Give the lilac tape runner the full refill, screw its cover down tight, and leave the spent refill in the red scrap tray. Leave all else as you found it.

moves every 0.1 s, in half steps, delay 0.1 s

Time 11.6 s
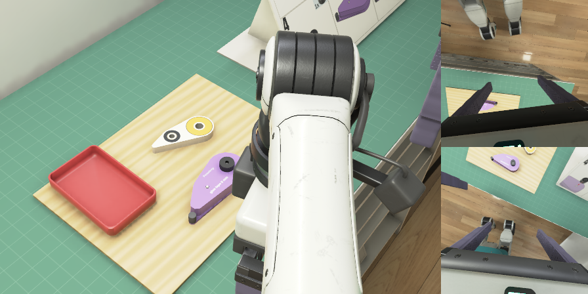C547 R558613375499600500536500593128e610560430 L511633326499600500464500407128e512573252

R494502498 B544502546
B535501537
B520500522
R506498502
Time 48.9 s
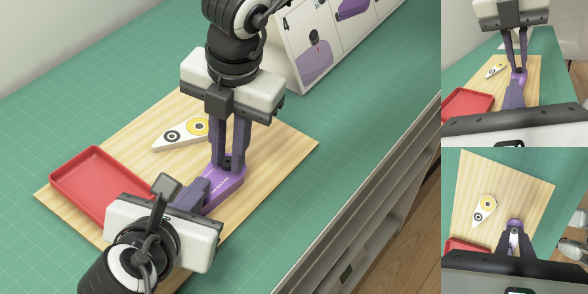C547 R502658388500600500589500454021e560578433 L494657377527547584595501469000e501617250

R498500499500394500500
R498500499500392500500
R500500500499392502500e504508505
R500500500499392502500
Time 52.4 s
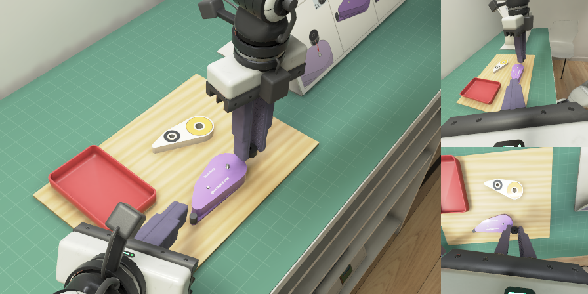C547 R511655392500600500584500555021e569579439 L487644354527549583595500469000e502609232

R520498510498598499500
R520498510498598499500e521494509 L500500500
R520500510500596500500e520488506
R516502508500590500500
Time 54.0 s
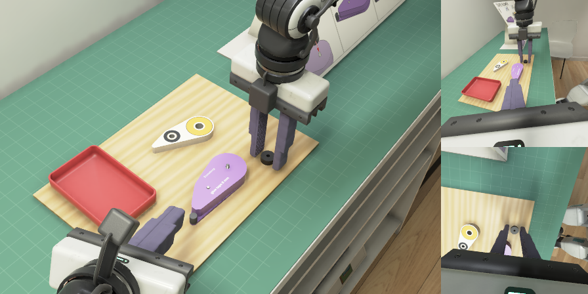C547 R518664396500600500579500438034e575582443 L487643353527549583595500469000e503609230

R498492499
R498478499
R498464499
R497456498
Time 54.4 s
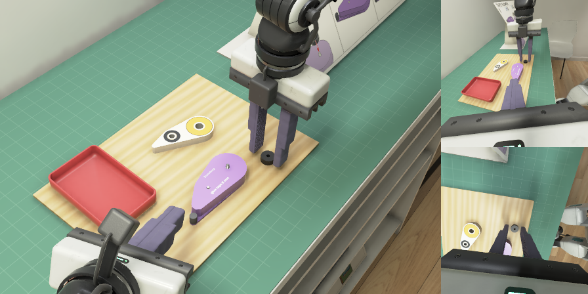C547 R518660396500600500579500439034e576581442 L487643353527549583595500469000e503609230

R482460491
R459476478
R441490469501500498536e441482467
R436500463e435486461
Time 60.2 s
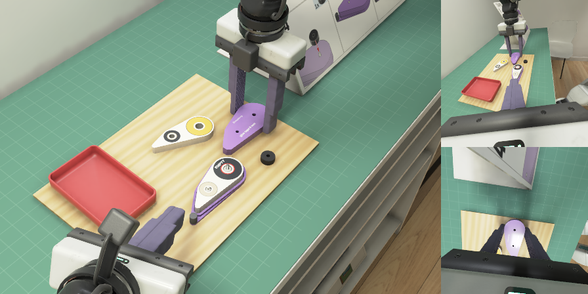C547 R512664417500600500579500439056e581584445 L487643353527549583595500469000e503609230

R500500500500500500513
hold
hold
hold
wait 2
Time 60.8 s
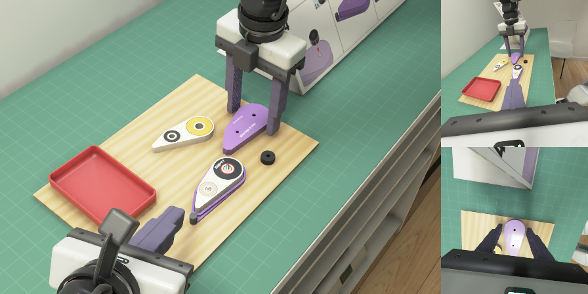C547 R512664417500600500579500439069e581584445 L487643353527549583595500469000e503609230

R500496500
R500482500
R500468500
R499458497
R496456488
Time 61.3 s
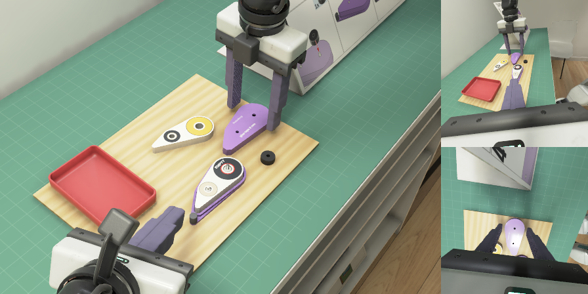C547 R512660417500600500579500439069e582583445 L487643353527549583595500469000e503609230

R486470462
R477486435500500500492
R472496418e440480471
R469498411e436476463
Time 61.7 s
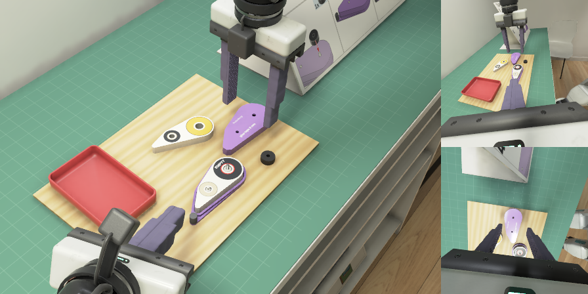C547 R510653409500600500579500439069e577580443 L487643353527549583595500469000e503609230

R470500414
R475502424
R483510449
R490516475
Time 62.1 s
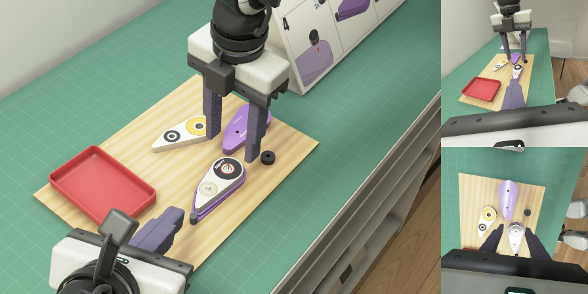C547 R503653390500600500579500438061e563576434 L486643353527549583595500469000e503609230

R497512491
hold
hold
hold
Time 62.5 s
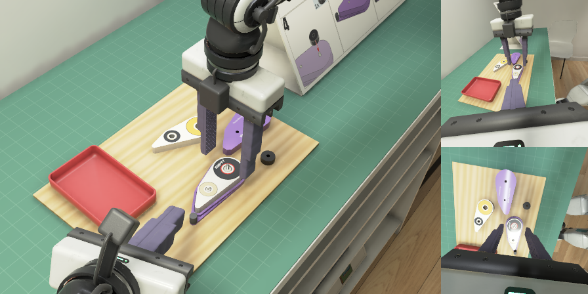C547 R502655387500600500579500438061e560576433 L487643353527549583595500469000e503609230

R499514502500502500500
R497528501
R497530501
R500526500
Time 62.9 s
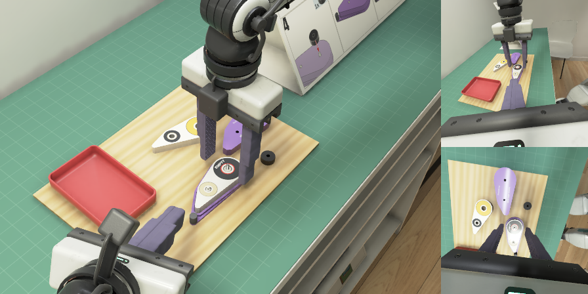C547 R502659387500600500578500438061e560578433 L487643353527549583595500469000e503609230

R501516498
R500504500
hold
R500500500500500500460
R500500500500500500460
R500500500500500500460
hold
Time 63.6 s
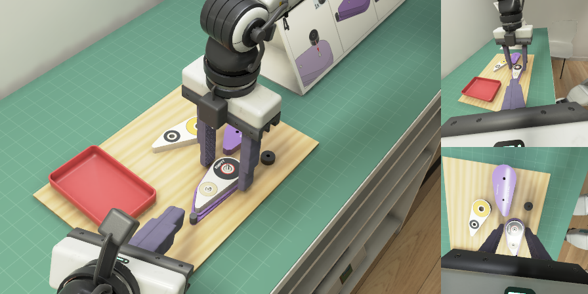C547 R502662387500600500578500438061e559579433 L487643353527549583595500469000e503609230

hold
R500500500500500500460
R500500500500500500490
R500500500500500500490
R500500500500500500490
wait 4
R500486500
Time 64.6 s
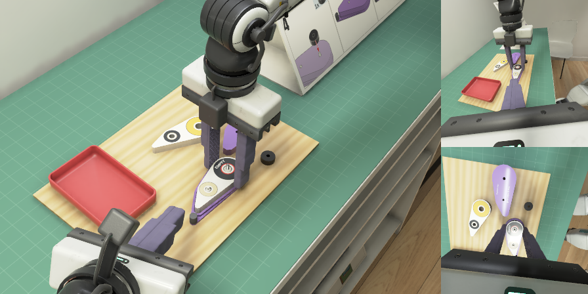C547 R502662387500600500578500438046e559579433 L487643353527549583595500469000e503609230

R500470500
R497462498
R492466497501502498500
R480476494501520498500e486482484
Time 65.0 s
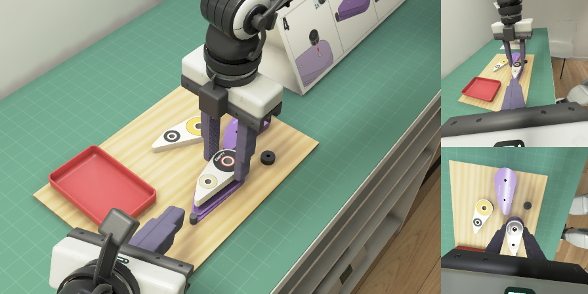C547 R502657387500600500578500438046e560577433 L487643353527549583595500469000e503609230

R467484488500542500500e476482475
R448492481500566500500
R432500476500584500500
R425502473501590503500
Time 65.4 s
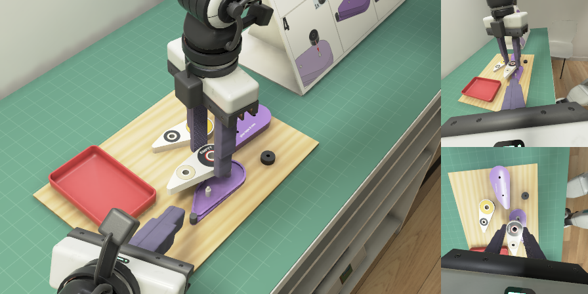C547 R496653385501600500562500421046e554574427 L487643353527549583595500469000e503609230

R423500472501592503500
R423500472501592503500
R425500473501590503500
R431500474501586503500
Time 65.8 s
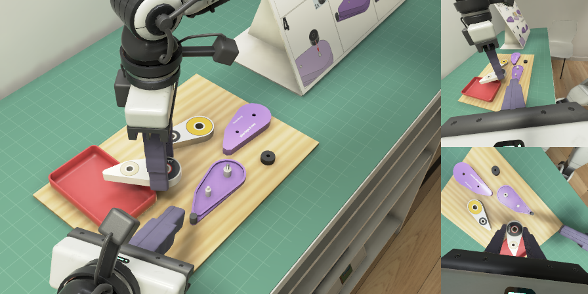C547 R479653379501600500496500400046e542575413 L487643353527549583595500469000e503609230

R440502478501576503500
R459508486501550503500
R478512493502522501500
R489508498
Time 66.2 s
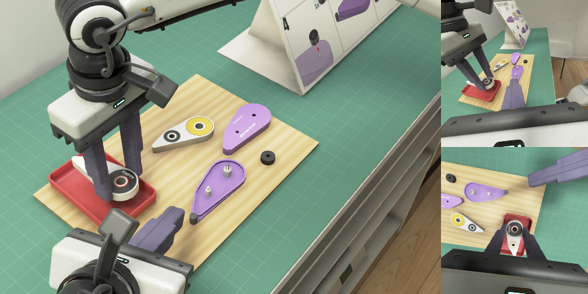C547 R465654373500600500438500422046e534579400 L486643353527549583595500469000e503609230

hold
R500500500499500502500
hold
hold
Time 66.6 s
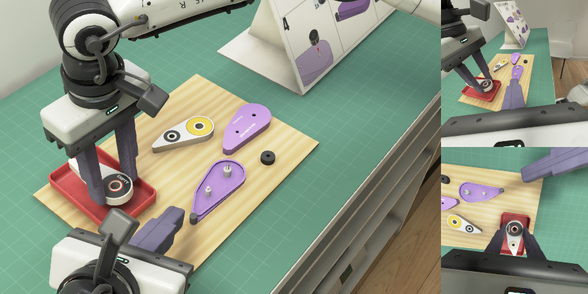C547 R463655372500600500435500424046e534579399 L487643353527549583595500469000e503609230

R499514502
R499528502501500498500
R500534500e495508492
R498528499e498508496
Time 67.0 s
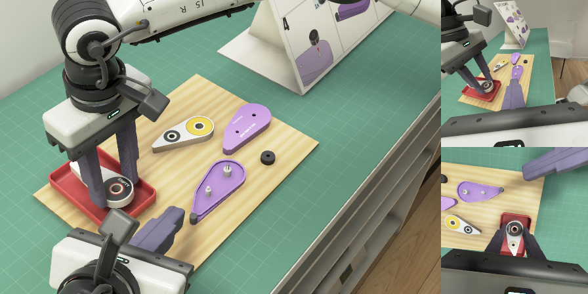C547 R463657373500600500435500424046e533581399 L487643353527549583595500469000e503609230

R500516500e499508502
R500506500e501504503
hold
hold
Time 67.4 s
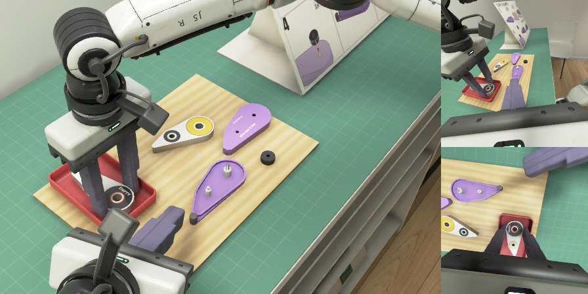C547 R463662373500600500435500424046e533582398 L487643353527549583595500469000e503609230

R500500500500500500510
R500500500500500500508
hold
hold
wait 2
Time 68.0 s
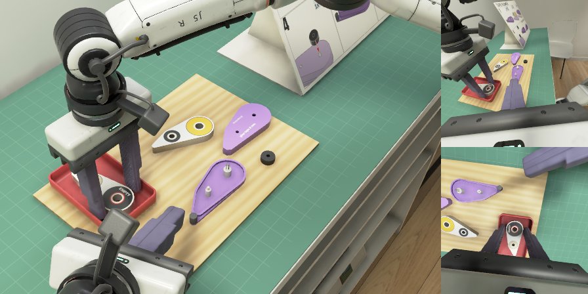C547 R463662373500600500435500424054e533582398 L487643353527549583595500469000e503609230

R500496500
R500484500
R502468501
R506462509500494500500
R515464521500484500507
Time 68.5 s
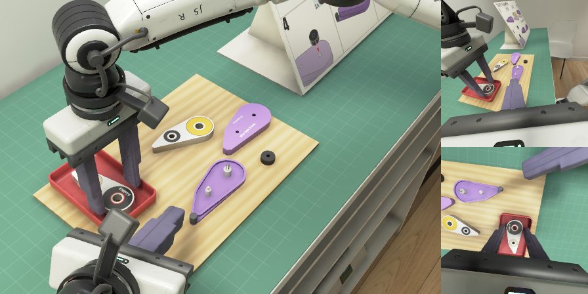C547 R463658373500600500435500424054e533581399 L487643353527549583595500469000e503609230

R531478544498462499500
R547490564498440499500
R556498576500430500500
R559500578500428500500
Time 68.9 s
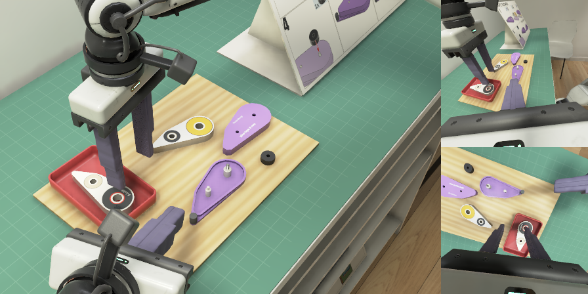C547 R470653382500600500460500409061e539577410 L487643353527549583595500469000e503609230

R559500578501428498500e557498570
R556500579501428498500e558498561
R553502572499432497500
R548504562499438497500
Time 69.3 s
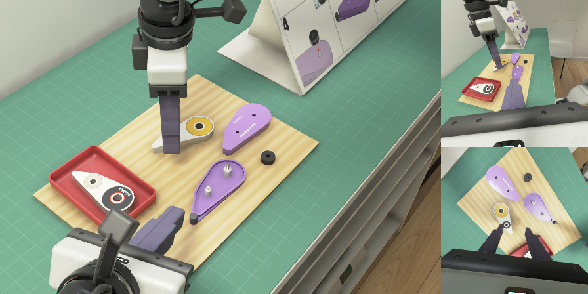C547 R483653400499600500515501401061e553576426 L487643353527549583595500469000e503609230

R531510541501460498500
R515516521501484498500
R506512506
R502504501
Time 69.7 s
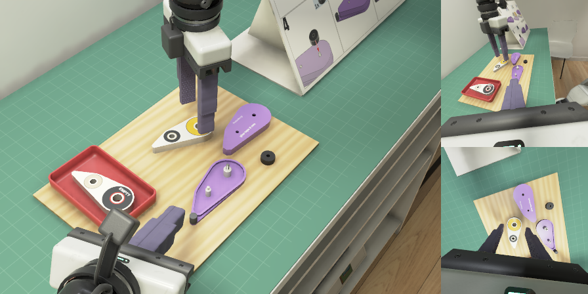C547 R490655409500600500545500411061e561578433 L487643353527549583595500469000e503609230

hold
R500500500
R500502500
R500516500499500502500
R499530502
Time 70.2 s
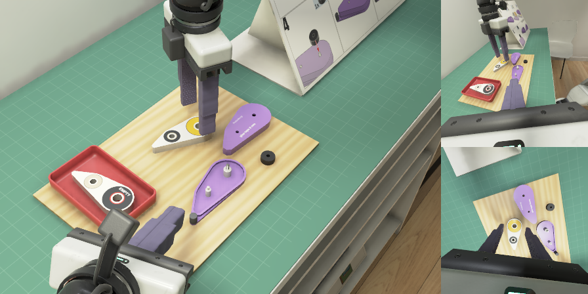C547 R490656409500600500545500410061e560578434 L487643353527549583595500469000e503609230

R499534502
R498528499
R501518498
hold
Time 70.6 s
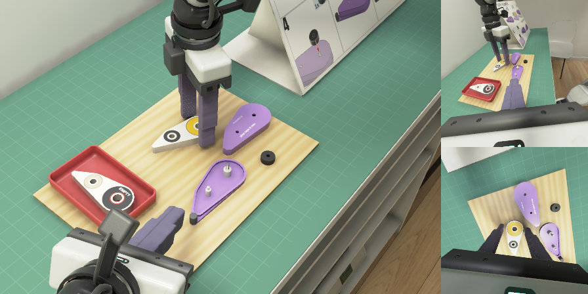C547 R490663410500600500545500410061e560581434 L487643353527549583595500469000e503609230

hold
R499498502500500500460
R499498502500500500460
R498500499500500500460
hold
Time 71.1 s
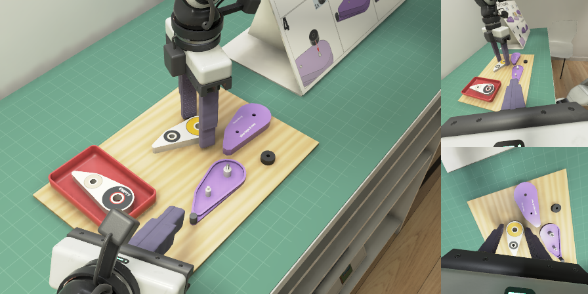C547 R490663410500600500544500410061e560582434 L487643353527549583595500469000e503609230

hold
R502500501500500500460
R502500501500500500490
R500500500500500500490
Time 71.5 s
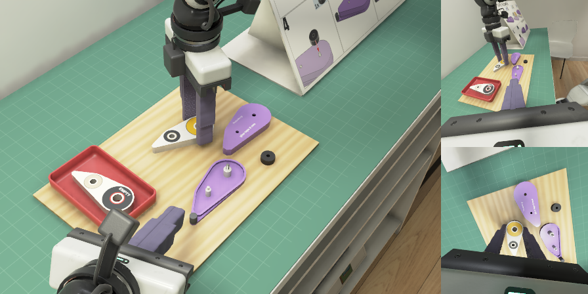C547 R490663410500600500544500410046e560582434 L487643353527549583595500469000e503609230

R500500500500500500490
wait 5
R500486500
R500472500
R500464500
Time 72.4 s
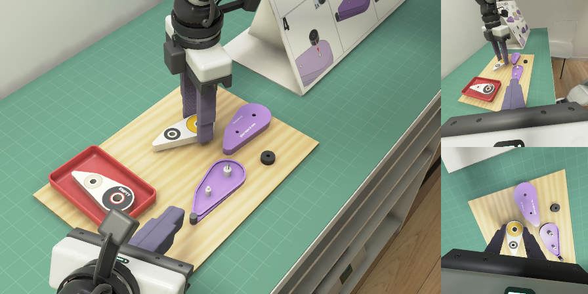C547 R490661410500600500544500410046e560581434 L487643353527549583595500469000e503609230

R500462496500498500500
R509470482500492500500
R517480466500482500500e504482498
R529490445501468498500
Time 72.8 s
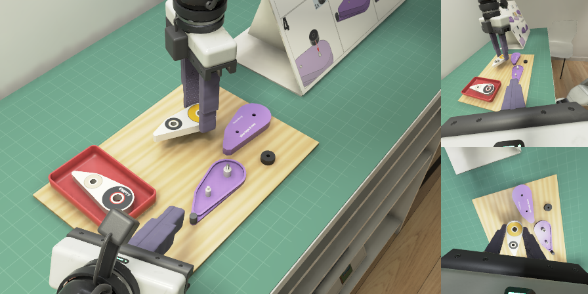C547 R492654407499600500549500413046e561578434 L487643353527549583595500469000e503609230

R538496427499460497500
R539500425498456499500
R533502433498460499500
R523508453498474499500
